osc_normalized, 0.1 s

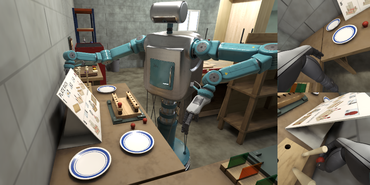R 588 -418 107, -8 -26 -96, 64 73 -24, 18, tips 15 29 124, 24 61 125, 7 62 125. L 401 369 105, 0 0 -100, -100 0 0, 96, tips 15 12 123, 21 -106 124, 4 -106 125. Base. Camera 1000 613 516, -67 -63 -39, -69 72 1

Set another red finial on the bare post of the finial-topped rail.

[-0.054, -0.045, 0.122, 0.000, 0.000, 0.000, 0.94, 0.003, 0.006, 0.000, -0.002, -0.010, 0.001, -0.002, -0.007, 0.000, 0.000, 0.000, 0.000, 0.000, 0.000, 0.000, -1.00, 0.000, 0.000, 0.000, 0.000, 0.000, 0.000, 0.000, 0.000, 0.000, 0.000, 0.000, 0.000]
